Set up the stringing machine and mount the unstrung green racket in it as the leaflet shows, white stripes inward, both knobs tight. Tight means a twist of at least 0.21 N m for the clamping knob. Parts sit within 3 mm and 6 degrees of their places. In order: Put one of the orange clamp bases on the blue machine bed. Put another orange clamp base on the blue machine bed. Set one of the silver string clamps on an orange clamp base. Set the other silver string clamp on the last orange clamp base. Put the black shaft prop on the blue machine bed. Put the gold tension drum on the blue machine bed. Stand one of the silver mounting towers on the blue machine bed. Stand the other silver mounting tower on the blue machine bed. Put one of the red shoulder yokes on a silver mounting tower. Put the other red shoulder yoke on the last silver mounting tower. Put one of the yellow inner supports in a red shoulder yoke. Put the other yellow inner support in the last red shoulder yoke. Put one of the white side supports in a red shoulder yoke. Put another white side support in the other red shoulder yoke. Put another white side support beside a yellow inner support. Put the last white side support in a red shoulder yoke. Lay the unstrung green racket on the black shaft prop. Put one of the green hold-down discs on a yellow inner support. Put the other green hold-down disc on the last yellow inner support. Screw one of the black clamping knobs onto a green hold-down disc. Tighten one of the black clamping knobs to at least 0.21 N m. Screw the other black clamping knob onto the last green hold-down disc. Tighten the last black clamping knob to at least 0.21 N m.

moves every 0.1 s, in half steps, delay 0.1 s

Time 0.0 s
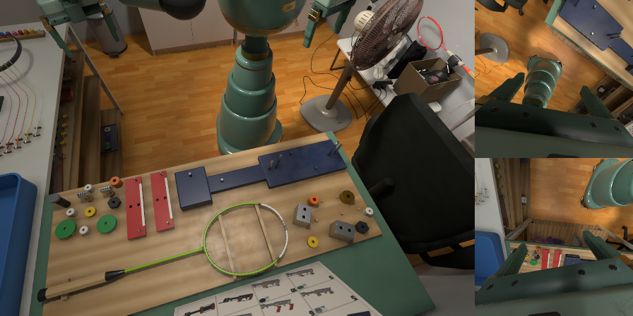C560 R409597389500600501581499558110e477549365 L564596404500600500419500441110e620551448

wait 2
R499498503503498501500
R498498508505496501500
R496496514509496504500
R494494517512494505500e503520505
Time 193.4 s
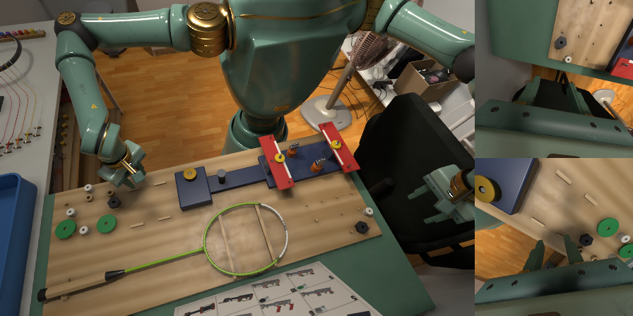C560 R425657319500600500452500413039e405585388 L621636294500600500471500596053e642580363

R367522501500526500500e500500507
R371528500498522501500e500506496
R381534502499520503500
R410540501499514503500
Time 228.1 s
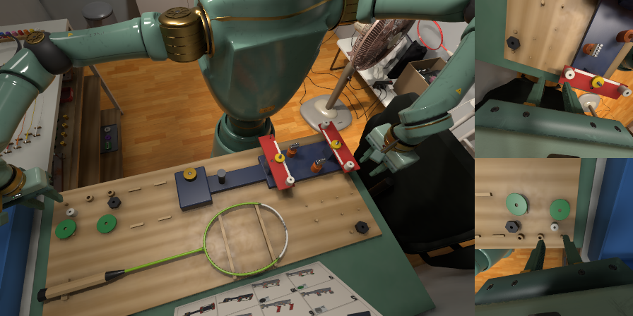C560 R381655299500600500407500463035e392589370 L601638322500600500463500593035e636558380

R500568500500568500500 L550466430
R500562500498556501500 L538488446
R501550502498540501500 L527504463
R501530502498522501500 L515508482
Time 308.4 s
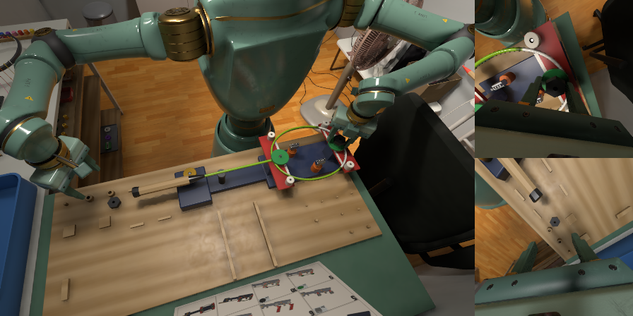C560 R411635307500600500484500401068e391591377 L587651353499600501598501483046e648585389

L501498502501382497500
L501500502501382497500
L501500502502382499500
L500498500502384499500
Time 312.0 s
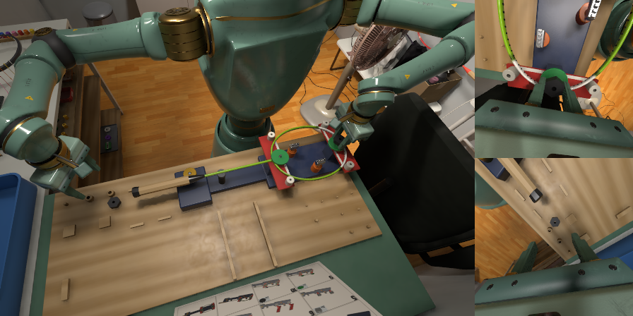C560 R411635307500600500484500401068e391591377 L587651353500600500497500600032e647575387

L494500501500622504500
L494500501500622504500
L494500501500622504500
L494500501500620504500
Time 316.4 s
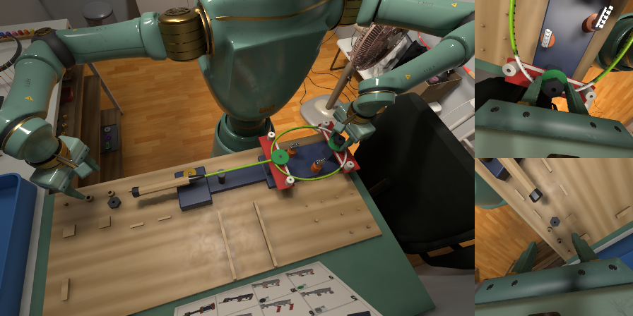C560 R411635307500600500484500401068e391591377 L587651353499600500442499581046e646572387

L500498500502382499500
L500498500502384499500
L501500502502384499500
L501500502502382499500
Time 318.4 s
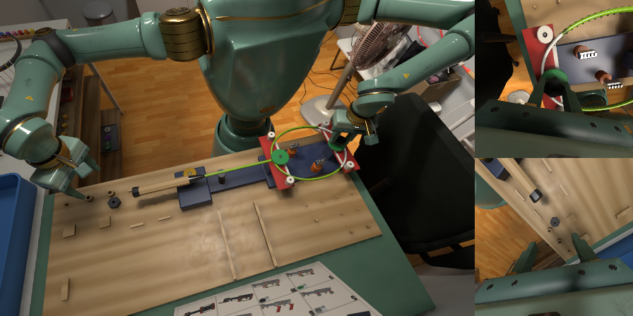C560 R411635307500600500484500401068e392591377 L587651353501600501404500529032e644568385

L496498500500606504500
L496498500500606504500
L496498500500596504500
L496498500500578504500
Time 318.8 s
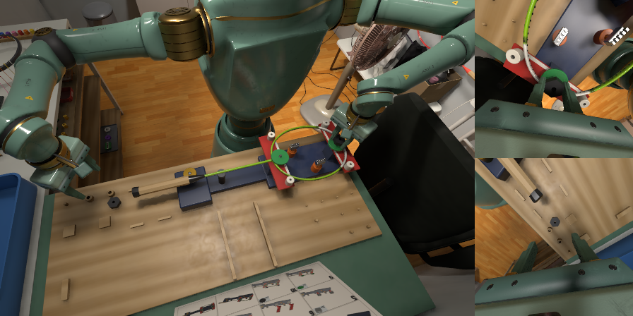C560 R411635307500600500484500401068e391591377 L587652353501600500449500586032e646572386

L496498500500562504500
L496498500500558504500
L496498500500558504500
L496498500500558504500
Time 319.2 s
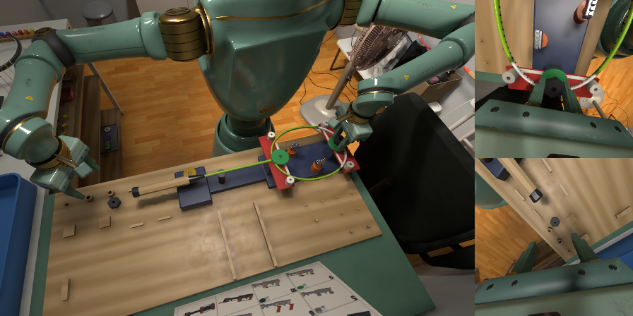C560 R411635307500600500484500401068e391591377 L587652353501600500490500599032e647575387

L496498500500558504500
L496498500500558504500
L496498500500558504500
L496498500499558503500
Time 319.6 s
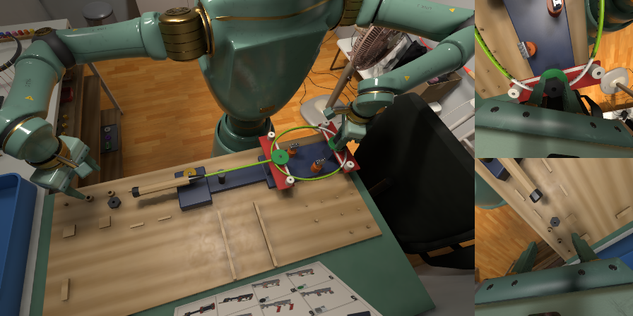C560 R411635307500600500484500401068e391591377 L587652353500600500531500595032e647578388

L496498500499558503500
L496498500499558503500
L496498500500558504500
L496498500500558504500
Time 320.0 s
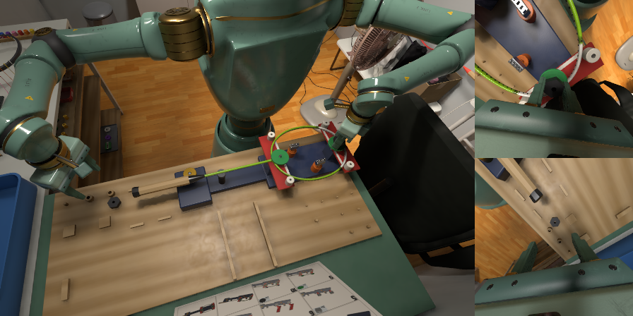C560 R411635307500600500484500401068e391591377 L587652353500600500567500575032e648581388

L496498500499558503500e501506502
L496498500499558503500
L496498500499558503500
L496498500499558503500
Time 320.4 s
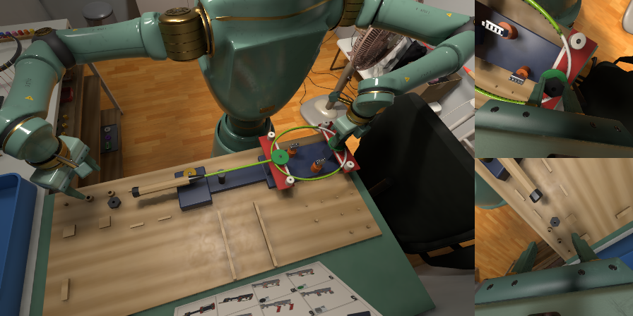C560 R411635307500600500484500401068e392591377 L587652353500600500591500541032e648582388

L496498500499558503500
L496498500499558503500
L496498500499544503500
L496498500499522503500
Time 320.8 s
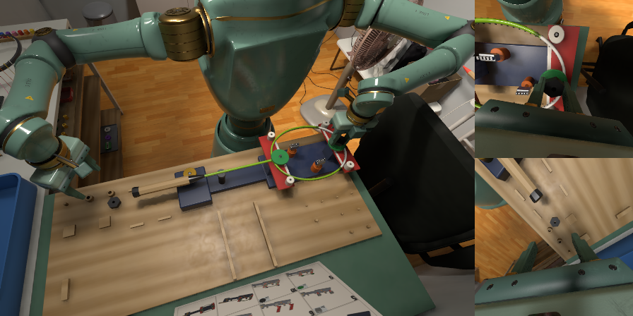C560 R411635307500600500484500401068e391591377 L587652353500600500600500505032e648584389

hold
hold
L498498501500500500500
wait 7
L500500500500500500514
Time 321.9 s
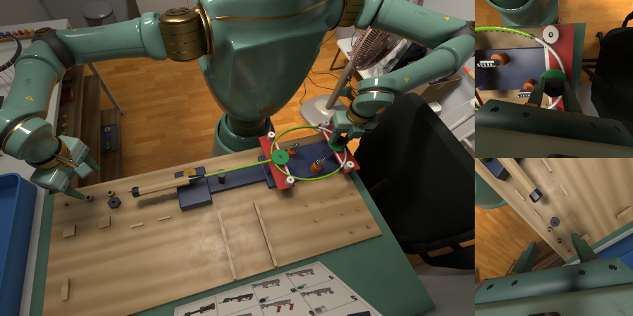C560 R411635307500600500484500401068e391591377 L587652353501600500600499502032e648584389

hold
hold
L498498501501476502500
L496498500501444502500
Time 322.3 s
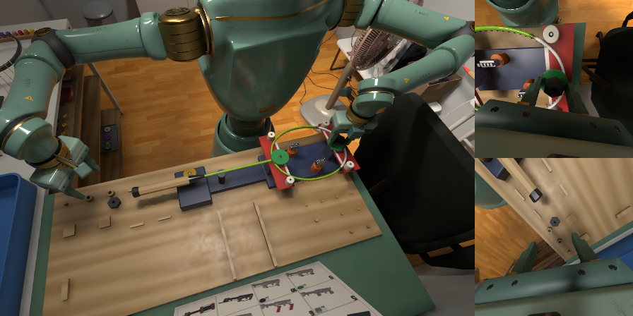C560 R411635307500600500484500401068e391591377 L587652353500600501600500507046e648584389

L496498500501422502500
L498498501500416500500
L501498502500416500500
L500498500502418499500
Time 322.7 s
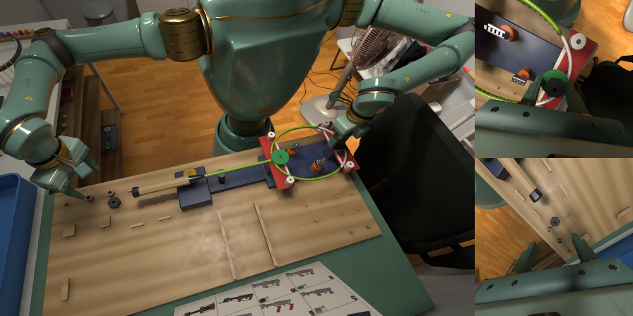C560 R411635307500600500484500401068e391591377 L587651353499600500579501561046e648581388

L500500500502430499500
L500500500502448499460
L501498502500470500460
L501498502500488500460
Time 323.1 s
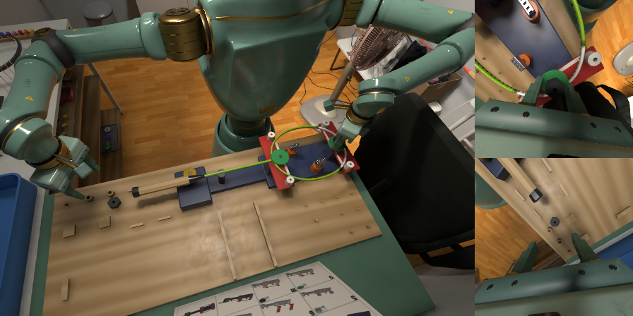C560 R411635308500600500484500401068e392591377 L587652353499600501550500587032e648579388

L497498499500498500490
L497498499500500500490
L497498499498516501490
L497498499498540501500
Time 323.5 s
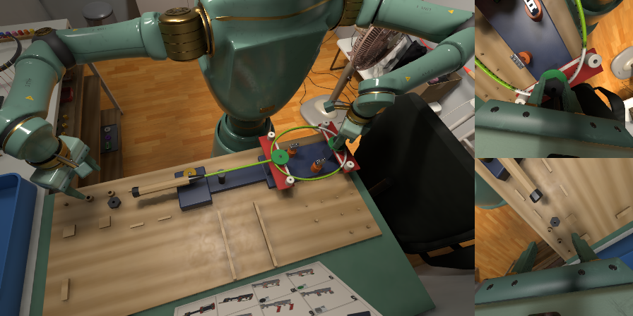C560 R411635308500600500484500401068e392591377 L587652353499600501552500586032e648579388

L497498499498556501500
L497498499498560501500
L497498499498560501500
L496498498498560501500
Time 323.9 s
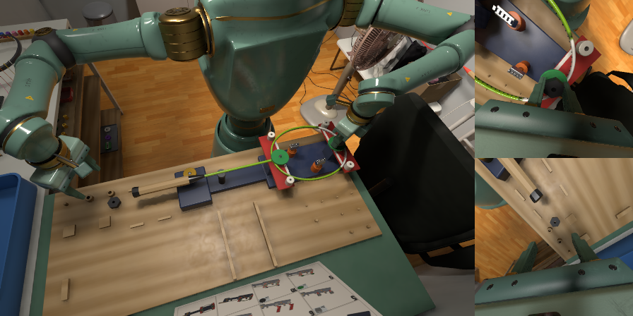C560 R411635308500600500484500401068e391591377 L587652353500600501581500559032e648581388

L496498498498560501500
L496498498497560502500
L496498498498550504500
L496498498499536503500
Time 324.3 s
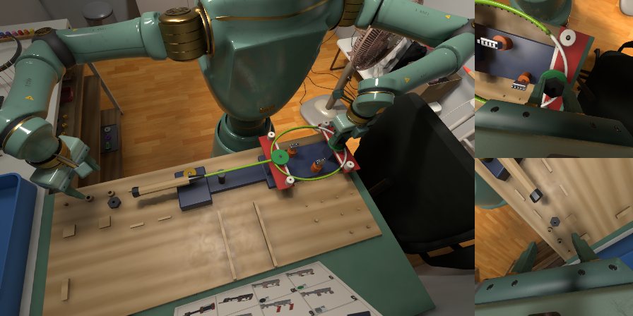C560 R411635308500600500484500401068e392591377 L587652353500600501597500525032e648583389

L500500500500500500500
hold
hold
hold
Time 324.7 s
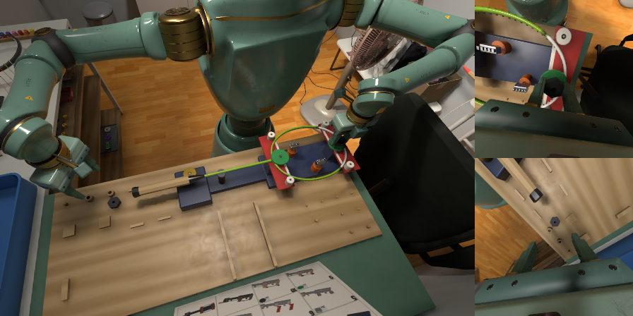C560 R411635308500600500484500401068e391591377 L587652353500600501597500525032e648583389

hold
L498500501500500500500
L498500501500508500500
L498500501500514500500
hold
L500500500500508500500
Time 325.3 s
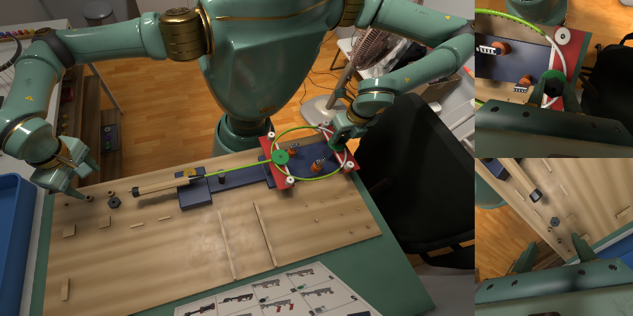C560 R411635307500600500484500401068e391591377 L587652353500600501598500521032e648584389

hold
hold
hold
L498500501500502500515
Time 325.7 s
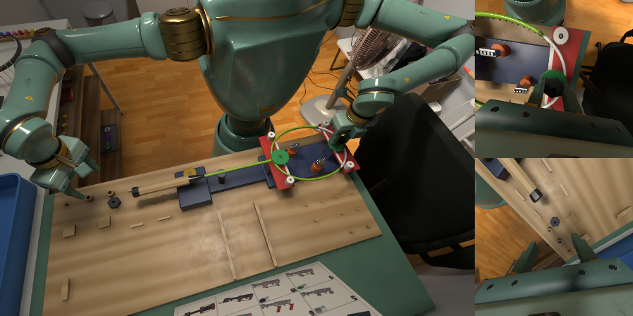C560 R411635307500600500484500401068e391591377 L587652353500600501598499519032e648584389

hold
hold
hold
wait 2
L500498500
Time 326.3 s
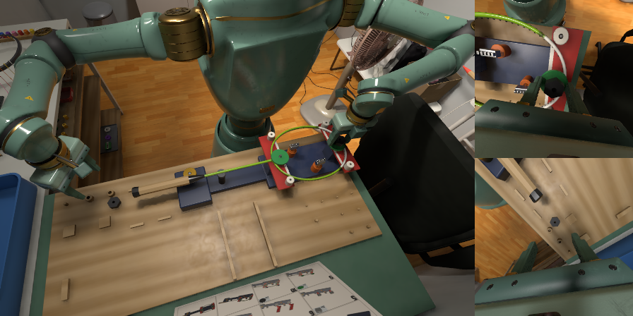C560 R411635307500600500484500401068e391591377 L587652353500600501598499519047e648584388

hold
R500510500500504500500 L502486499
R500532500500514500500 L503462501
R500560500500530500481 L517442497
R500584500500548500500e504528502 L543432494498500501500
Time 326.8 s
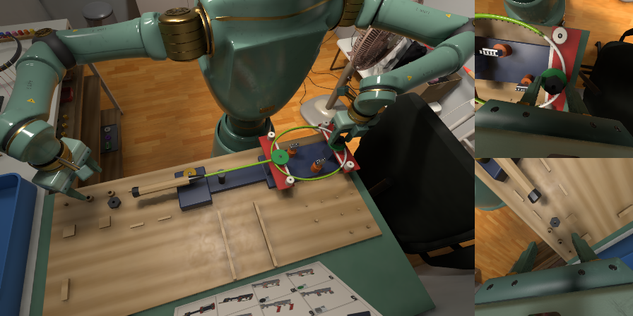C560 R411640307500600500477500403068e392592377 L588647353500600501598500519047e649579390

R501598502500560500500e505534504 L558440492
R503604501500564500500e505536501 L555460491
R501594502498556501500e507532496 L538476494499500498500
R500578500499542503500e503514494 L522490499
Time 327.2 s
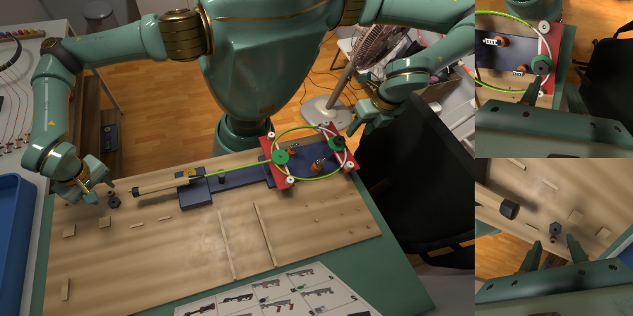C560 R411660307500600501440501420049e393599377 L598636352499600500598500519047e653575399

R500550500498526501500e500498493
R499528503498514501500e500496496 L504500500
R498512501e499494498
R500504500500502500500e500500500
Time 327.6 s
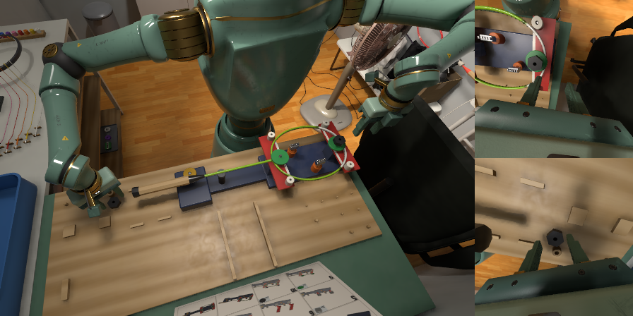C560 R411670307500600500427500432049e393598376 L600635351500600500598500519047e653575400

hold
R500498500
hold
hold
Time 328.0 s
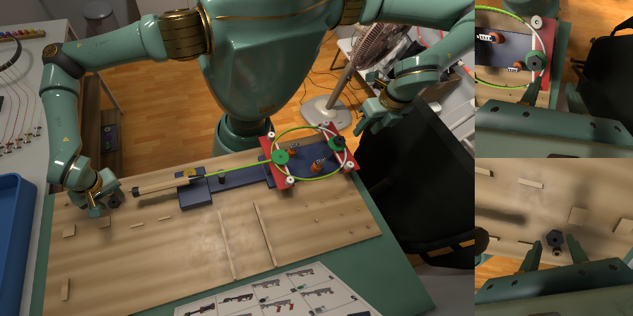C560 R411670307500600500427500432049e393599376 L600635352500600500598500519047e653575400

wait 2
R498514501e498490497
R496526500e498484492
R496528500498500501500e499490491
R497520499e499490491
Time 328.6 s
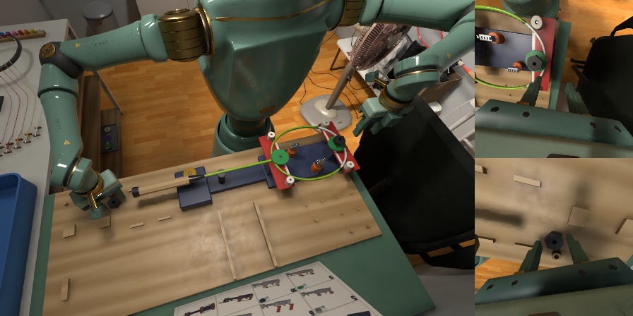C560 R410674307500600500427500432049e393597374 L600635351500600500598500519047e653575400

R498512501
hold
hold
R501498502500500500460
R501500502500500500460
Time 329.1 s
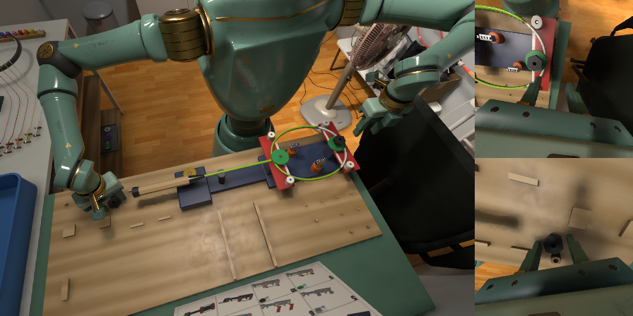C560 R410676307500600500427500432049e393596373 L600635352500600500598500519047e653575400

R500500500500500500460
R500500500500500500490
R500500500500500500490
R500500500500500500490
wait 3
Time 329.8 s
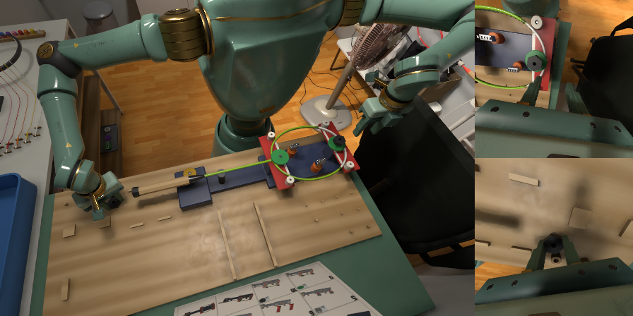C560 R410676307500600500427500432032e393596373 L600635352500600500598500519047e653575400

hold
R500476500
R504448500500494500500
R515416498500478500500e496488514
R532396495500462500500e498486504
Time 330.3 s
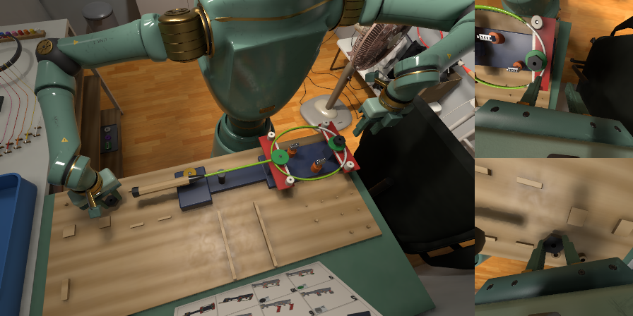C560 R412666307500600499431499427032e392594375 L600635352500600500598500519047e653575400

R555390496502448499500e497478490
R577398497502436499500e498474473
R597414504502428499500e501478462
R611428508502424499500e506480450
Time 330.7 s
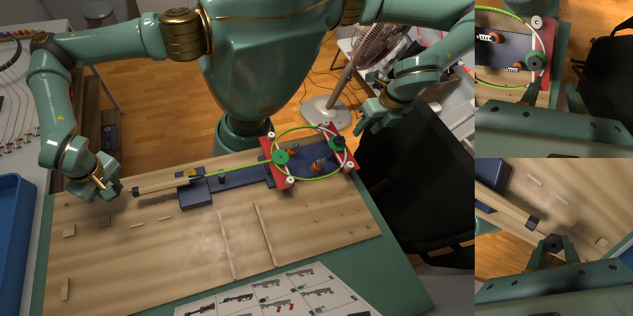C560 R426646307500600499468499405032e392590372 L600635351500600500598500519047e653575400

R618446513502422499500e511482438
R623460517502420499500
R625472520501420497500
R623480521501422497500
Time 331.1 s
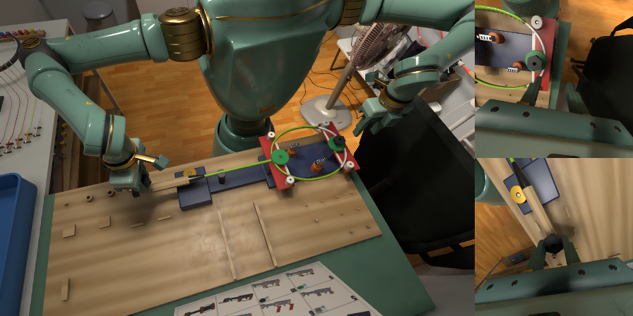C560 R451637310499600499523500403032e396586358 L600635351500600500598500519047e653575400

R623488526501422497500
R624494528501420497500
R622498531501420497500
R621500534501420497500e577472401
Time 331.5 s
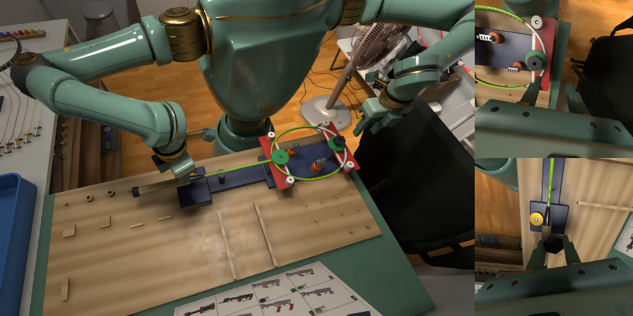C560 R476635316500600500571500430032e406581338 L600635351500600500598500519047e653575400

R619502535499420498500
R619502538499420498500
R619502542501422497500
R621502546501422497500
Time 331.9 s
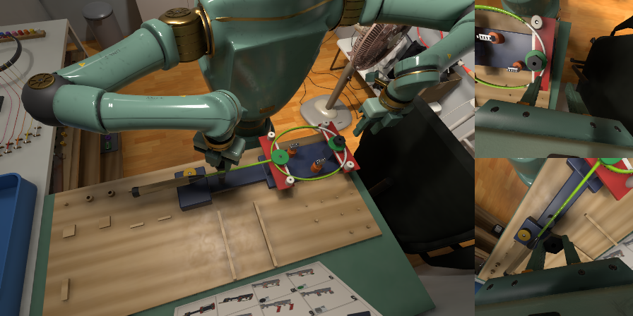C560 R500636325500600500598500479032e427576319 L600635351500600500598500519047e653575400

R622506548501422497500
R624510551501422497500
R622516552499428498500
R614524550499436498500
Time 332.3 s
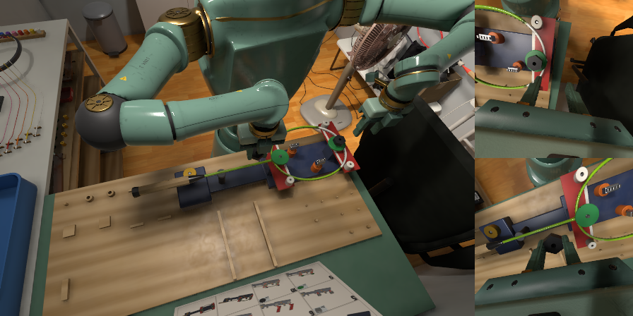C560 R525638335500600500595500533032e457574308 L600635351500600500598500519047e653575400

R588536537501454497500
R558540524501474497500
R530530513499488498500
R515516505499494498500
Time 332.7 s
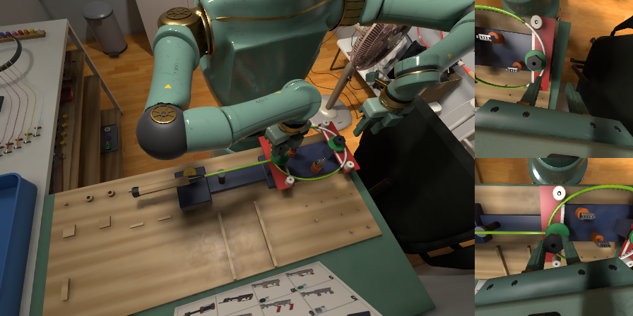C560 R538645341501600500585499553032e474577307 L600635351500600500598500519047e653575400

hold
R501502502
hold
hold
hold
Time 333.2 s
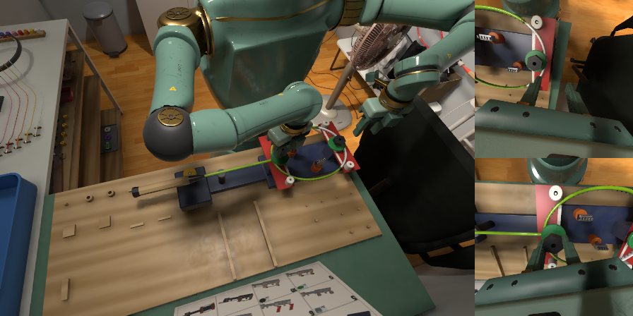C560 R539646341501600500584499554032e475578307 L600635351500600500598500519047e653575400

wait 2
R500502500
R500506500501500502500
R499510498
R499510498
R500510500
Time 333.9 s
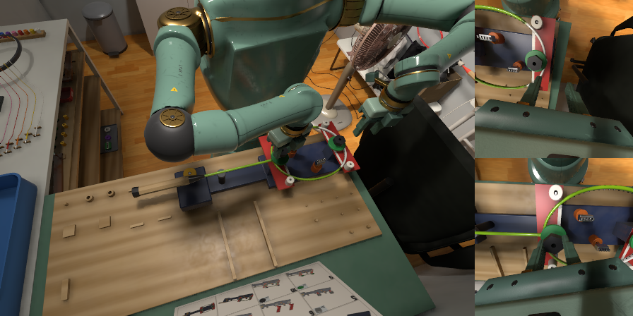C560 R539648341500600501584499554032e475579307 L600635351500600500598500519047e653575400

R498510501
R498512501
R498512501
R497510502
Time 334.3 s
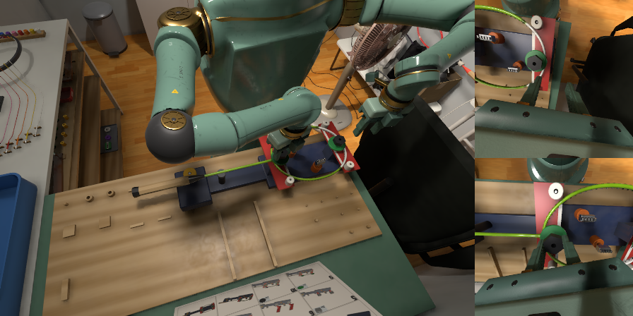C560 R539650341501600500584499554032e476580307 L601635352500600500598500519047e653575400

R498498501
hold
hold
hold
